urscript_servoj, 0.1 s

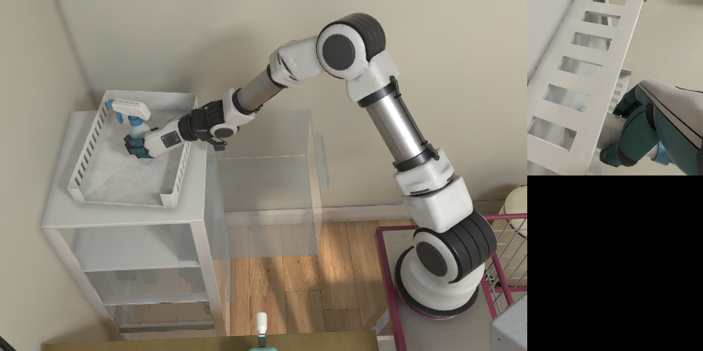R joints 57 45 27 101 -52 -32 -59, 932 -488 285, 68 -60 -42, 67 75 0, 45, tips 14 15 124, 20 75 125, 4 75 125, -12 74 122. Camera 637 414 1260, 0 -62 -78, -100 4 -2
servoj([0.9991, 0.7853, 0.4691, 1.7695, -0.9095, -0.5514, -1.0290])
rq_move(136)
set_thumb([0.014, 0.015, 0.124])
set_index([0.020, 0.075, 0.125])
set_middle([0.004, 0.075, 0.125])
set_ring([-0.012, 0.074, 0.122])

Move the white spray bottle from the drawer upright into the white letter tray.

servoj([0.9948, 0.7962, 0.4608, 1.7735, -0.8936, -0.5732, -1.0487])
rq_move(176)
set_thumb([0.013, 0.044, 0.117])
set_index([0.020, 0.058, 0.122])
set_middle([0.004, 0.066, 0.123])
set_ring([-0.012, 0.069, 0.121])
